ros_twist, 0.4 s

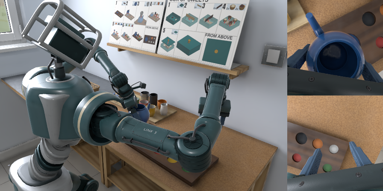R 419 -430 167, 23 13 -96, 48 -88 0, 65. L 351 -99 103, 31 -30 -90, -68 -73 1, 105. Base. Camera -341 -761 631, 67 62 -40, 68 -73 1

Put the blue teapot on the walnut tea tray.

right_twist: {linear: {x: 0.000, y: 0.000, z: 0.000}, angular: {x: 0.00, y: 0.00, z: 0.00}}
right_gripper: {position: 0.065}
left_twist: {linear: {x: -0.011, y: -0.115, z: -0.054}, angular: {x: 0.01, y: 0.00, z: -0.09}}
left_gripper: {position: 0.095}
cmd_vel: {linear: {x: 0.000, y: 0.000}, angular: {z: 0.000}}
